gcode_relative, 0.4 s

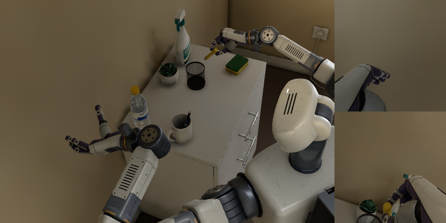R 747 -126 207, 26 61 -75, 69 42 58, 4, tips 14 33 124, 16 61 126, 7 44 65, -10 42 58, -21 41 53. L 415 470 466, 97 24 4, 20 -88 43, 96, tips 15 12 123, 21 -106 124, 4 -106 125, -13 -107 122, -28 -104 102. Base. Camera -370 485 1360, 61 -20 -76, -42 -90 -9

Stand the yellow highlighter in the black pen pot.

T1 G91 G1 X21.8 Y26.5 Z15.5 A1.2 B18.4 C-12.9 S0.0
T1 M100 (thumb) 1.0 5.5 -1.7
T1 M100 (index) 0.5 -3.5 -1.7
T1 M100 (middle) 0.1 1.0 -1.7
T1 M100 (ring) -0.9 0.3 -1.7
T1 M100 (little) -0.3 0.5 -1.0
